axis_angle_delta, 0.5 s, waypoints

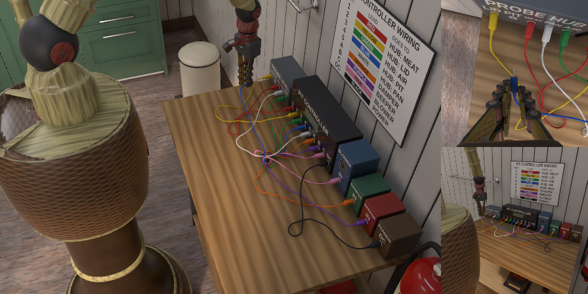R 612 285 95, 0 -1 -100, 26 -97 1, 12. Base. Camera 160 -952 1088, 19 68 -71, 96 -29 -3

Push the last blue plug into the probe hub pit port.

position: 1.2 1.1 -0.2; rotation: 0.06 -0.04 -1.00 6.1; gripper: 0.0
base: 0.0 0.0 0.0
